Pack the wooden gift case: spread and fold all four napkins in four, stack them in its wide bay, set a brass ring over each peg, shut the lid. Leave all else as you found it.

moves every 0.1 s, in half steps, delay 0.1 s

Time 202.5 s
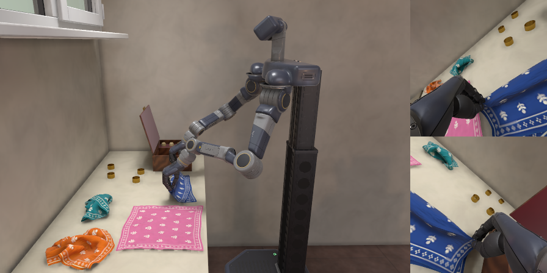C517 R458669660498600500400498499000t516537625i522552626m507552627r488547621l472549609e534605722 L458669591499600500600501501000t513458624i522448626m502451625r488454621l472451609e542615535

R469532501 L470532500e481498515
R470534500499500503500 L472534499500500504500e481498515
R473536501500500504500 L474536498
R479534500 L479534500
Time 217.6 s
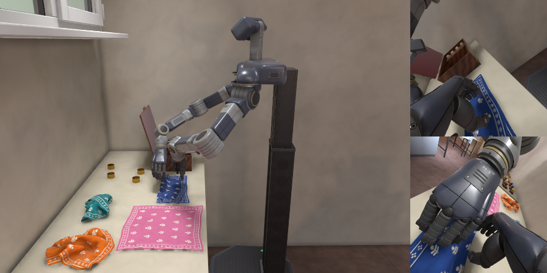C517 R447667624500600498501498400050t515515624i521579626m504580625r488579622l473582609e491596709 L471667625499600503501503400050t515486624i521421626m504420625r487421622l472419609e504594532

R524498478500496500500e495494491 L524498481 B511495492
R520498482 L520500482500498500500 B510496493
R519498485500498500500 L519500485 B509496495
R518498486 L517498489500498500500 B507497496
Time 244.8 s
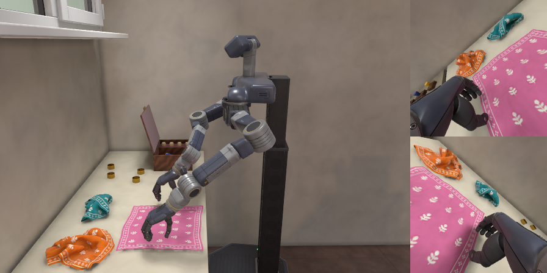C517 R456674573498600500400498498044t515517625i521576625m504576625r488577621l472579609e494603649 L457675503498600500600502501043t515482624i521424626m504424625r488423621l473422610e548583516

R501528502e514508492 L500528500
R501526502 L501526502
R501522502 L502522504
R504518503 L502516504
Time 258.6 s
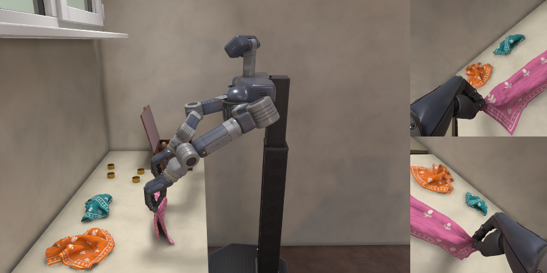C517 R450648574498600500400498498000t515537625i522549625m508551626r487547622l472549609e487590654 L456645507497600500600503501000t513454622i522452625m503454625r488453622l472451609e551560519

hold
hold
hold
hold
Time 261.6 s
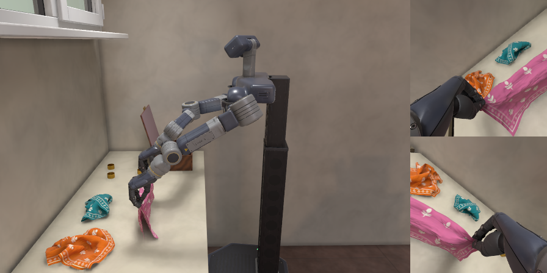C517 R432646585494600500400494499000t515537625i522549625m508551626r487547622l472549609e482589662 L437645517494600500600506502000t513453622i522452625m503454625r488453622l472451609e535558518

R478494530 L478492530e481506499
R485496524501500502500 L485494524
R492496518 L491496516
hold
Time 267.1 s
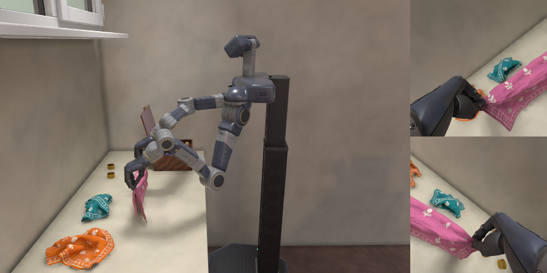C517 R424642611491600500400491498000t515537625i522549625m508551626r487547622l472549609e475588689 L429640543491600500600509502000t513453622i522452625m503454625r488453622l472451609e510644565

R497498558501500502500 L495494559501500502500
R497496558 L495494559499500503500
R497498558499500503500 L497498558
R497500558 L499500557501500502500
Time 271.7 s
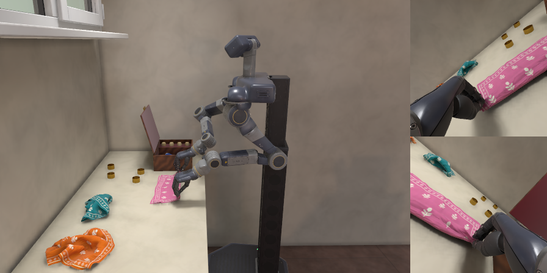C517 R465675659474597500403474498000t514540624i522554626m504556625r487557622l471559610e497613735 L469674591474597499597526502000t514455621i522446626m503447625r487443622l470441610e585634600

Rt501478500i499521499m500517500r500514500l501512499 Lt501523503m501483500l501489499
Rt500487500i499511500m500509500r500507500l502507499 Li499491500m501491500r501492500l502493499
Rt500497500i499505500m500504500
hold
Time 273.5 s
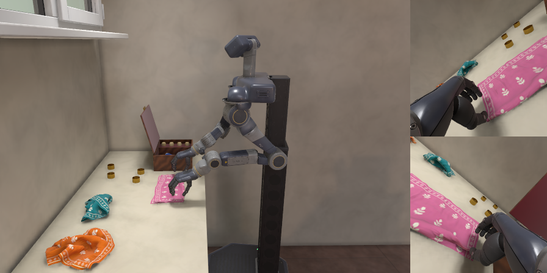C517 R465675659474597500403474498034t515522624i521571625m504571625r487572622l473574609e534641733 L469674591474597499597526502035t515478624i521429625m504428625r488428622l472426609e584634600

Re564532463
Re541520476
hold
hold
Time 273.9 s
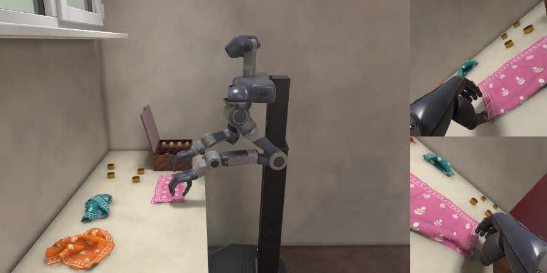C517 R465675659474597500403474498034t515522624i521571625m504571625r487572622l473574609e543645727 L469674591474597499597526502035t515478624i521429625m504428625r488428622l472426609e584634600

R502488499501500497500t500497500i500503500m500503500r500503500l500503500 L500494500
R500474500500500496500 L499486498
R498458501500500491500 L498478496499500498500
R496448505501500488500 L497474495500500496500
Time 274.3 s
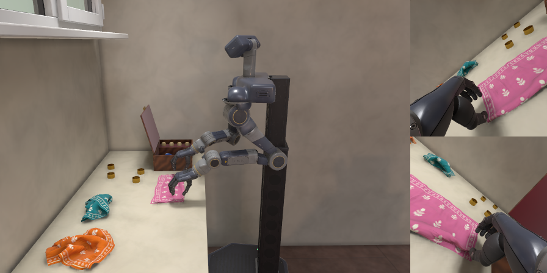C517 R465670659478597500403478498039t515520624i521574625m504574625r487574622l473577609e543647724 L469672590475597499597525502035t515478624i521429625m504428625r488428622l472426609e584635600

R493446508500500491500 L494472494500500496500
R491450514500502491500 L494474492500500496500
R491452521500502491500e496514446 L491474491500500496500
R489454535502502490500e468500487 L489472488501500493500
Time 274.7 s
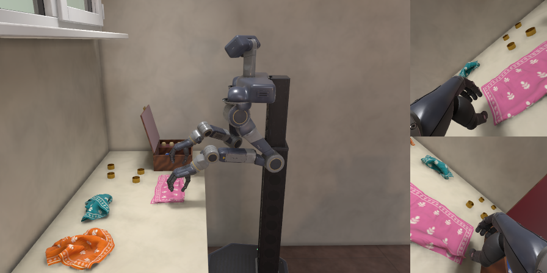C517 R463659662485599500401485499040t515520624i521574625m504574625r487575622l473577609e544651712 L467666589478598499598522502035t515478624i521429625m504428625r488428622l472426609e578639600

R483452550501504493500 L485468485501502493500
R477456560499506494500 L482470483501504493500
R479466566500506491500 L482474480499506494500
R479482570500506491500 L481476476500506496500
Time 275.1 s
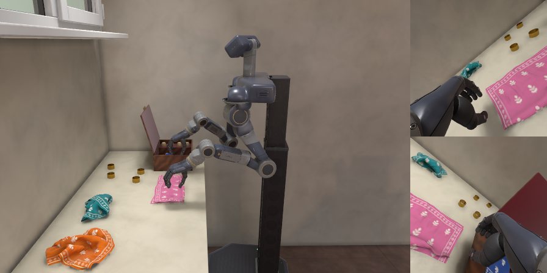C517 R459651673491600500400491502040t515519624i521574625m504574625r487575622l473577609e534648718 L464660585483599500599517500035t515478624i521429625m504428625r488428622l472426609e566646597

R477494571500508491500 L480476475500508496500
R477502571500508491500 L481480474499508494500
R480510568501506493500 L479482473500508496500
R484528554500504496500e520500508 L478484471500510496500
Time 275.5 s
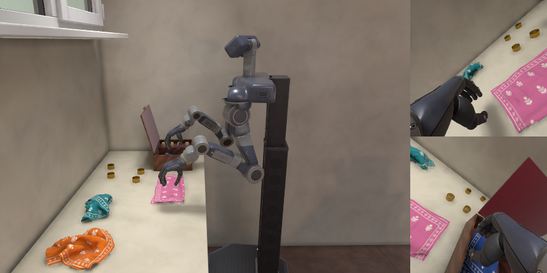C517 R454650688498600500400498507040t515519624i521574625m504574625r487575622l473577609e533646722 L460656580487599500599513494035t515478624i521429625m504428625r488428622l472426609e551651595

R490546537501504497500e533510494 L478486471500510496500
R498554517 L481490474500508496500
R500552504 L483492477499508498500
R502540499 L489494483499506498500
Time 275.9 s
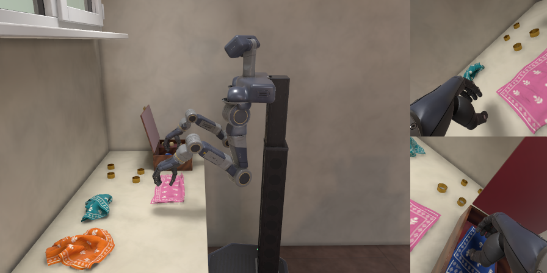C517 R452661695500600500400500509040t515519624i521574625m504574625r487575622l473577609e541649718 L454653574490600501599510486035t515478624i521429625m504428625r488428622l472426609e538653592

R503528501 L493498488499504498500
R502514499 L497498495
hold
hold
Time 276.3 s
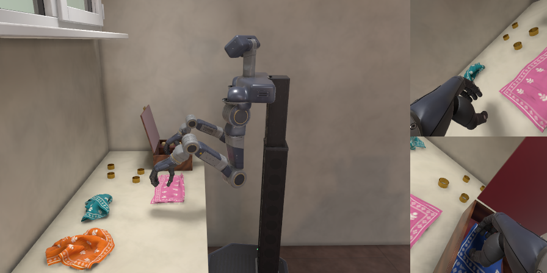C517 R452665695500600500400500509040t515519624i521574625m504574625r487575622l473577609e544650715 L453653572491600501598509485035t515478624i521429625m504428625r488428622l472426609e535653591

hold
hold
R504504503t500497500i500503500m500503500r500503500l500503500
R504508503500502500500
R502514504500504500500
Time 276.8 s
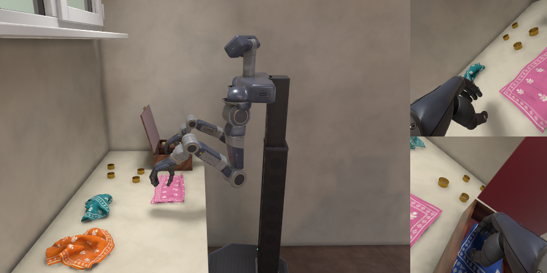C517 R452666695500600500400500510044t515517624i521577625m504577625r487577622l473579609e545650714 L453653572491600501598509485035t515478624i521429625m504428625r488428622l472426609e535653591

R502520504
R503526505500502500500
R505528504500504500500
R504530503
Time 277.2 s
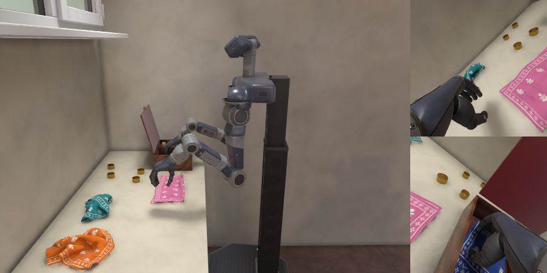C517 R453672696500600500401500512045t515517624i521577625m504577625r487577622l473580609e548652709 L453653572491600501598509485035t515478624i521429625m504428625r488428622l472426609e535653591

R502530499
R500526500
R502522499
R503516501
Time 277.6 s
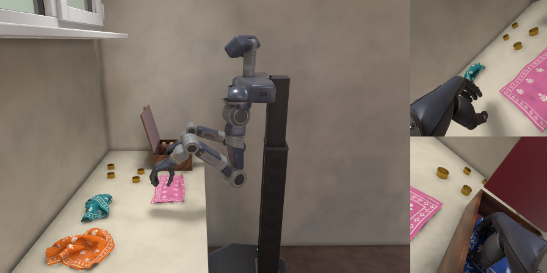C517 R452678696500600500401500512045t515517624i521577625m504577625r487577622l473580609e551653703 L453653572491600501598509485035t515478624i521429625m504428625r488428622l472426609e535653591

R503512501
hold
hold
hold
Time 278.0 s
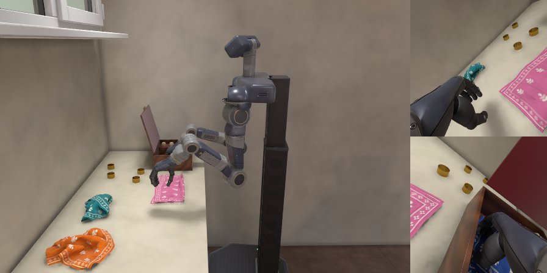C517 R452679696500600500401500512045t515517624i521577625m504577625r487577622l473580609e552653702 L453653572491600501598509485035t515478624i521429625m504428625r488428622l472426609e535653591

Rt500505500i500495500m500495500r500494500l500494500
hold
Ri500495500m500495500r500494500l500494500
Rt500504500i500495500m500495500r500494500l500494500
Ri500495500m500495500r500494500l500495500
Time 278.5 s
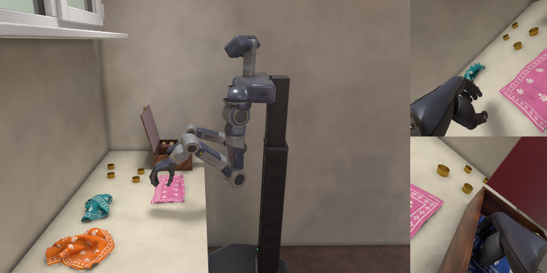C517 R452679696500600500401500512034t515522624i521571625m504571625r487570622l473573609e552653702 L453653572491600501598509485035t515478624i521429625m504428625r488428622l472426609e535653591

Rt500503500i500495500m500495500r500494500l500495500
Rt500503500i500495500m500495500r500494500l500495500
Rt500503500i500495500m500495500r500494500l500495500
Rt500504500i500495500m500495500r500494499l500495500
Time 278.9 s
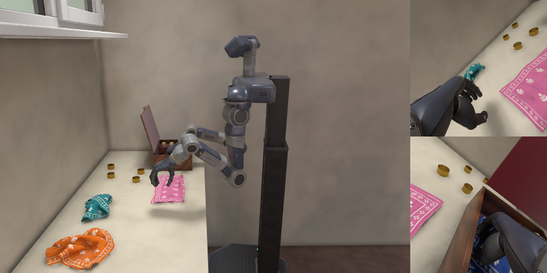C517 R452679696500600500401500512025t515525624i521565625m504565625r487563622l472566609e552653702 L453653572491600501598509485035t515478624i521429625m504428625r488428622l472426609e535653591

Rt500504500i500495500m500495500r500494499l500496500
Rt500504500i500495500m500495500r500494500l500496500
Rt500504500i500495500m500495500r500495500l500496500
Rt500504500i500495500m500495500r500495500l500496500
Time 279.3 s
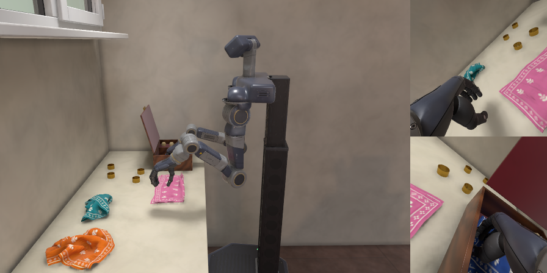C517 R452679696500600500401500512014t515530624i521559625m504559625r487556622l472561609e552653702 L453653572491600501598509485035t515478624i521429625m504428625r488428622l472426609e535653591

Rt500504500i500495500m500495500r500494500l500496500
Rt500504500i500495500m500495500l500496500
Rt500504500i500494500m500495500r500495500l500495500
Rt500505500i500494500m500495500r500496500l500495500
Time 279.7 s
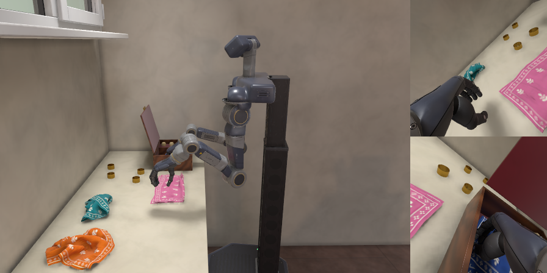C517 R452679696500600500401500512004t516534624i521553626m504553626r487550622l472556609e552653702 L453653572491600501598509485035t515478624i521429625m504428625r488428622l472426609e535653591

Rt499505500i500494499m500494500l500495500
Rt499505500i500495498l500495500
Rt500505500
Rt500506500l501498500
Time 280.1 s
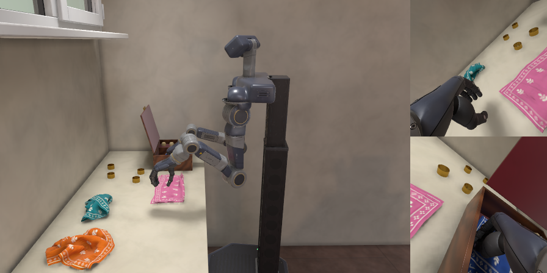C517 R452679696500600500401500512000t515538625i521549625m504547626r487547622l472550609e552653702 L453653572491600501598509485035t515478624i521429625m504428625r488428622l472426609e535653591

Rt500507500
Rt500507499
Ri500499500m500498499
Rt502518493i499492497m501494497
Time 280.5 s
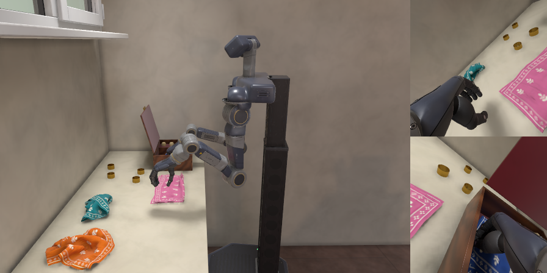C517 R452679696500600500401500512000t515541625i521551626m504548626r487547622l473549609e552653702 L453653572491600501598509485035t515478624i521429625m504428625r488428622l472426609e535653591

Rt504531484i498483492m501490494
Rt506540476i497476488m501488493
Rm501488493
Rt506535478i497476488
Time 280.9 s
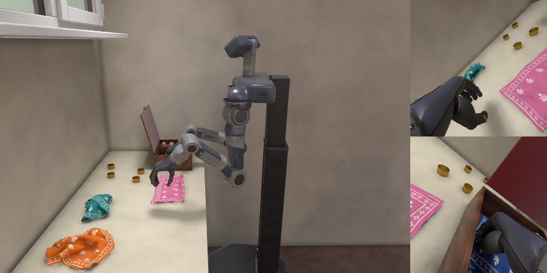C517 R452679696500600500401500512000t514547623i522551626m505547626r487547622l473549609e552653702 L453653572491600501598509485035t515478624i521429625m504428625r488428622l472426609e535653591

hold
hold
Rt506534479
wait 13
Rt506533479i497477488m501489493r500501500
Rt504520489i498488494m500499498r500508501l498507501
Rt501490500i500509499m499518502r499521502l497518502
Rt501472502i501525501m499529502r499529501l499527501
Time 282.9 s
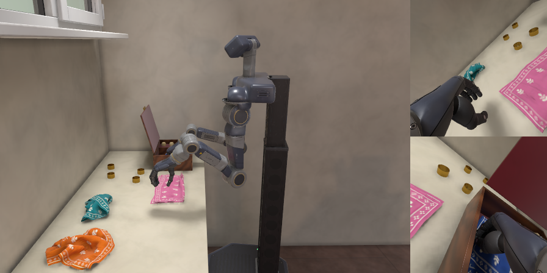C517 R452679696500600500401500512000t514548622i522554626m504551626r487555623l471556610e552653702 L453653572491600501598509485035t515478624i521429625m504428625r488428622l472426609e535653591

Rt501470502i500520500m499522500r500520499l501522499
Rt500476502i499518500m501513498r502508498
Rt500489500m501506498r501505499l502506499
hold
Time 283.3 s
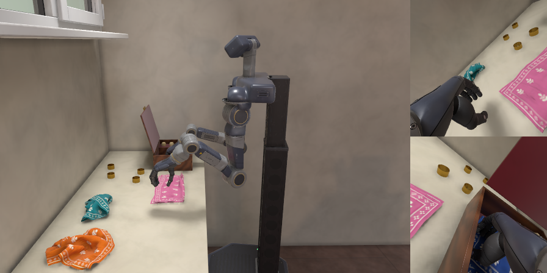C517 R452679696500600500401500512042t515518625i521576626m504574625r488574622l472578609e552653702 L453653572491600501598509485035t515478624i521429625m504428625r488428622l472426609e535653591

hold
hold
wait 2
R503504501
R503508501
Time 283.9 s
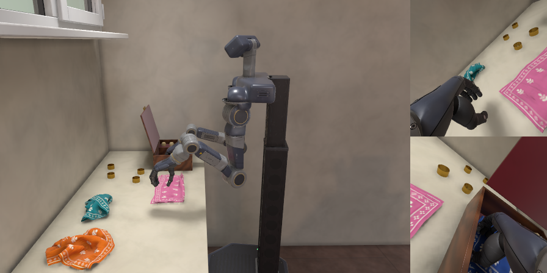C517 R452680696500600500401500512046t515516624i521577626m504577625r487578622l473580610e552653701 L453653572491600501598509485035t515478624i521429625m504428625r488428622l472426609e535653591

R502506499
hold
hold
Rt500505500i500495500m500496500r500495500l500498500
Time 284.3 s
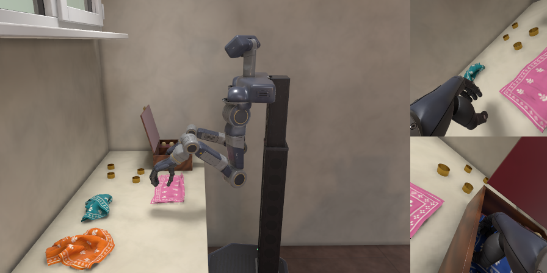C517 R452680696500600500401500512046t515516624i521577626m504577625r487578622l473580610e552653701 L453653572491600501598509485035t515478624i521429625m504428625r488428622l472426609e535653591

Rt500506500m500495500l500497500
Ri500495500r500494500
Rt500506500i500494500m500495500r500494500l500497500
Ri500494500m500495500r500494500l500497500
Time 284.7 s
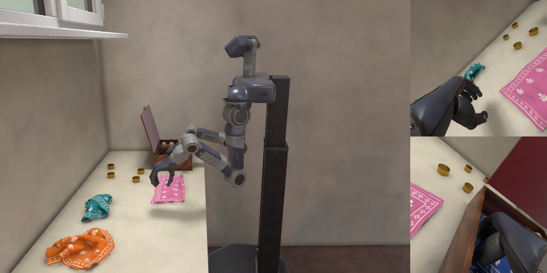C517 R453680696500600500401500512037t515519625i521572626m504572625r487571622l473577610e552653701 L453653572491600501598509485035t515478624i521429625m504428625r488428622l472426609e535653591

Rt500505500i500494500r500494500l500497500
Rt500506499i500494499m500495500r500494500l500497500
Rt500507499i500494499m500495500r500494500l500496500
Ri500494500r500494499l500496500
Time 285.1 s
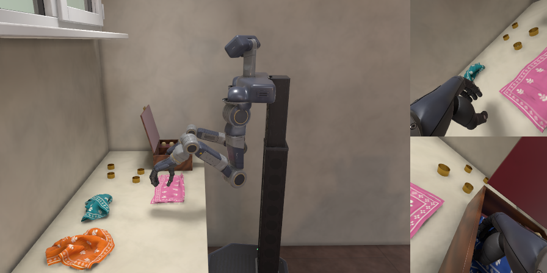C517 R453680696500600500401500512027t514523624i521565625m504566625r487564622l473573610e552653701 L453653572491600501598509485035t515478624i521429625m504428625r488428622l472426609e535653591

Rm500495500r500494499l500496500
Rt501505500i500496500m500495500r500494500l500495500
Ri500494500m500495500r500495500l500495500
Rt500505500i500494500m500495500r500495500l500494500
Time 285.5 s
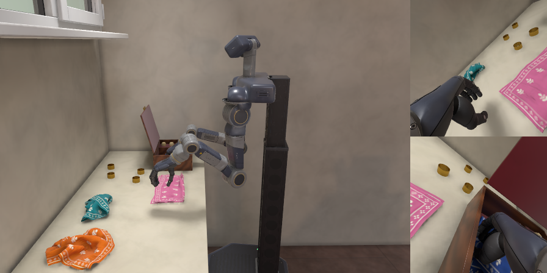C517 R452680696500600500401500512019t515526624i521560626m504560625r487557622l472567610e552653701 L453653572491600501598509485035t515478624i521429625m504428625r488428622l472426609e535653591

Rt500506500i500494500m500495500r500494500l500494500
Rt500506500i500493500m500495500r500495500l500494500
Rt500507500i500493499m500495500r500495500l500494500
Rt500503499i500492498m500495500r500495500l500494500
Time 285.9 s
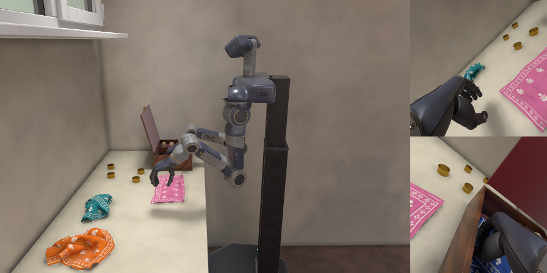C517 R453680696500600500401500512011t515528625i521553626m504555625r487551622l472559610e552653701 L453653572491600501598509485035t515478624i521429625m504428625r488428622l472426609e535653591

Ri500493498m500495500l500494500
Rm500495500l500494500
Rt501504500i500499500l500493499
Rt502519495i499495498m500497498
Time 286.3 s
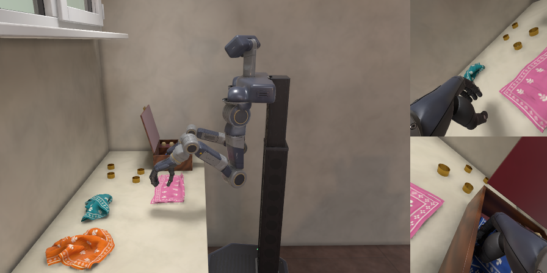C517 R452680696500600500401500512005t514528625i521547625m504549626r487547622l472552610e552653701 L453653572491600501598509485035t515478624i521429625m504428625r488428622l472426609e535653591

Rt504534487i498486493m501493495
Rt506543478i497480489m501489493l501499500
R501504502t505540480
hold
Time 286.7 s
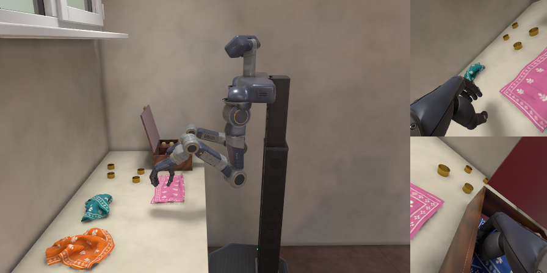C517 R452680696500600500401500512000t516535624i521548625m506550626r487547622l473549609e552653701 L453653572491600501598509485035t515478624i521429625m504428625r488428622l472426609e535653591

hold
Rt504539479i497477488
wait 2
R504500503m500487493
R504492503e496498518
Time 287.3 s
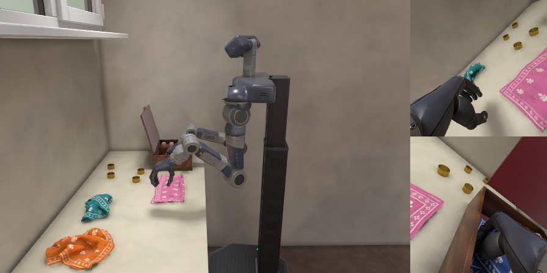C517 R452680696500600500401500512000t516536624i521549625m506550625r487547622l473549609e552653701 L453653572491600501598509485035t515478624i521429625m504428625r488428622l472426609e535653591

R502482504
R502474504t505537480i497476487m503490495
R501468502
R503462501
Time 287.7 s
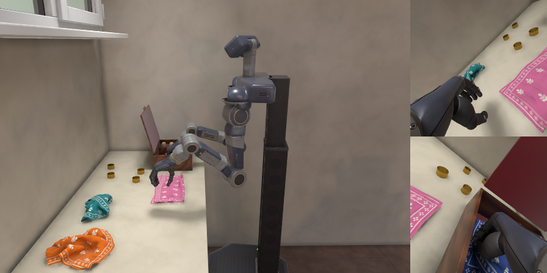C517 R452676696500600500401500512000t516539623i521550626m503545623r487547622l473549609e550652707 L453653572491600501598509485035t515478624i521429625m504428625r488428622l472426609e535653591

R504460503499498503500
R503462505500498504500t504536480
R503462505500496504500
R505462504501496506500
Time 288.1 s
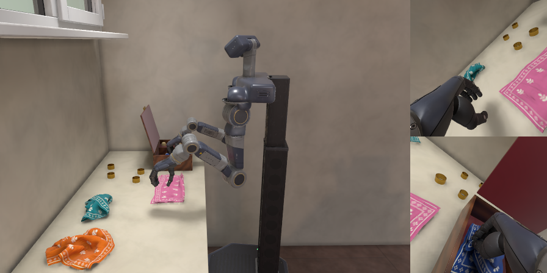C517 R452667697498600500401498511000t516539623i522551626m503545624r487547622l473549609e547651712 L453653572491600501598509485035t515478624i521429625m504428625r488428622l472426609e535653591

R506466506502496508500
R507470505501496506500
R506478503500496504500
R504486503500496504500
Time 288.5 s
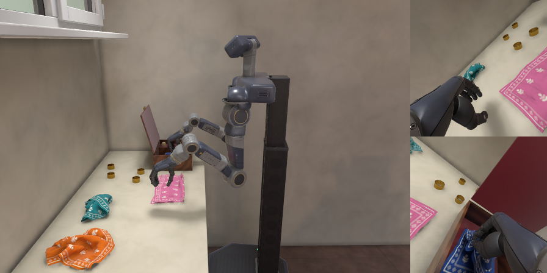C517 R453660698493600501401493508000t516539623i522551626m503545624r487547622l473549609e548651712 L453653572491600501598509485035t515478624i521429625m504428625r488428622l472426609e535653591

R503492501
hold
hold
R502488504499500503500
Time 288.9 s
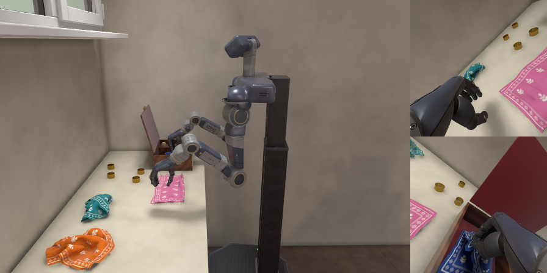C517 R453659698491600501401491507000t516539623i522551626m503545624r487547622l473549609e548651711 L453653572491600501598509485035t515478624i521429625m504428625r488428622l472426609e535653591

R501476506500498504500e498496517
R503460510502496508500e494494526
R504448512501496511500e492492527
R504438516500494513500e489490531
